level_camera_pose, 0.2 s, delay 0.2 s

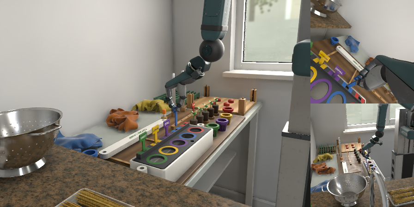R 61 248 857, -4 100 5, -83 -6 56, 0, tips 15 39 124, 20 53 126, 4 54 126. Base. Camera 427, -1 26 97, 100 4 0
R515562464496600505417494556000t500500500i500500500m500500500 B500500500

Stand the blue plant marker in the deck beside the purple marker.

R516565465494600506418491557000t502512496i500490496m500497499
